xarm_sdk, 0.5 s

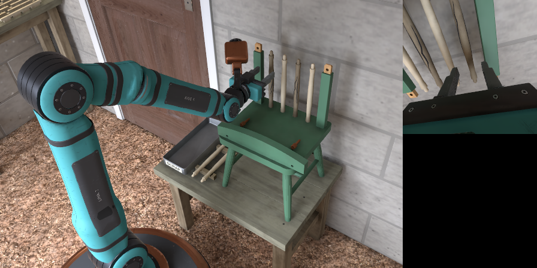R 677 -306 443, 93 -37 -4, 37 93 1, 48. Camera -439 -550 1242, 67 30 -68, 32 -94 -11
arm.set_servo_cartesian([676.7, -305.7, 442.5, 163.3, 87.4, 141.8])
arm.set_gripper_position(369)

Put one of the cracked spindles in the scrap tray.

arm.set_servo_cartesian([682.7, -308.1, 431.2, 88.6, 89.7, 67.6])
